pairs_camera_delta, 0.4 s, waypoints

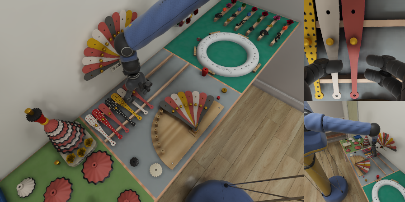R -72 -32 946, 7 50 86, 74 -61 29, 40, tips 0 -32 158, 15 30 160, -15 30 160. Base. Camera 1590, -8 -51 -86

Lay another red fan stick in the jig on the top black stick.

position x=-4 y=+3 z=+15 rotation rx=+0.1 ry=-0.1 rz=+0.0 grip=-12 thumb thumb_x=+0 thumb_y=+7 thumb_z=+0 index index_x=+0 index_y=-5 index_z=+0 middle middle_x=+0 middle_y=-5 middle_z=+0 | base forward=+0 left=+0 turn_left=+0.0
